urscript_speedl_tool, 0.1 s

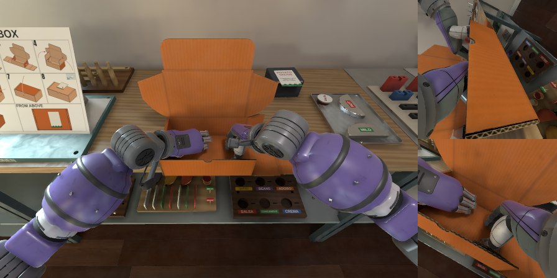R 64 433 334, -23 97 -1, -8 -1 100, 35, tips 15 23 124, 21 72 125, 4 73 125, -12 73 122. L -57 447 368, -8 80 60, -97 6 -22, 75, tips 9 -1 124, 18 -93 125, 4 -91 125, -12 -94 122. Base. Head 0 48. Camera 1301, 0 74 67, 100 0 0

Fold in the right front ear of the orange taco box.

speedl(in_tool([-0.125, 0.078, -0.045, 0.02, 0.22, 0.05]), a=5) # right
rq_move(180) # right
set_thumb([0.000, 0.000, 0.000]) # right
set_index([0.000, -0.022, 0.000]) # right
set_middle([0.000, -0.023, 0.000]) # right
set_ring([0.000, -0.023, 0.000]) # right
speedl(in_tool([0.000, 0.000, 0.000, 0.00, 0.00, 0.00]), a=5) # left
rq_move(92) # left
set_thumb([0.000, 0.009, -0.005]) # left
set_index([0.009, -0.012, -0.010]) # left
set_middle([0.000, 0.000, 0.000]) # left
set_ring([0.000, 0.000, 0.000]) # left
set_base([0.000, 0.000, 0.00])
set_head([0.00, 0.00])
